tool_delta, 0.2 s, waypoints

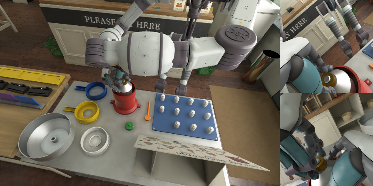R -77 542 509, 75 50 -43, -49 -1 -87, 49, tips 25 11 153, 24 107 154, 9 55 79. L -72 501 505, 0 100 0, -40 0 -92, 21, tips 22 -29 153, 23 -87 155, 9 -54 92. Camera 712, 2 77 64, 100 -3 0

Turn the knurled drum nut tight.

R495500504501499501485t495504500i499494500m500500500 L500501500500500501496t500496500i500504500m500500500
